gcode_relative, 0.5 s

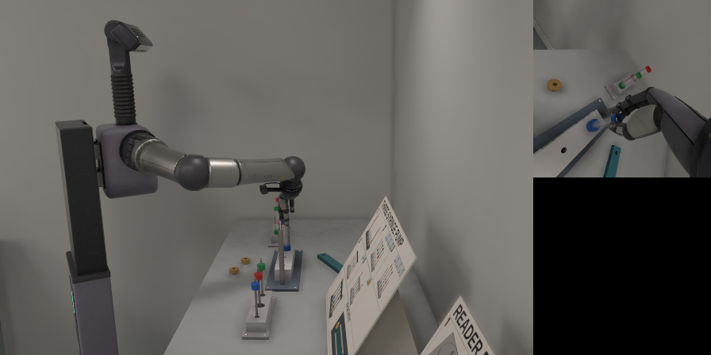R 439 -301 131, 0 -1 -100, 29 96 -1, 10, tips 11 28 104, 20 49 105, 5 51 105, -9 34 53. Base. Camera -221 -1709 604, 39 90 -21, 91 -40 -4

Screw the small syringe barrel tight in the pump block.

G91 G1 X-0.7 Y0.3 Z-0.1 A-0.4 B0.3 C-49.1 S0.0
M100 (index) -0.5 -1.1 0.1
M100 (ring) 0.0 0.1 -3.4
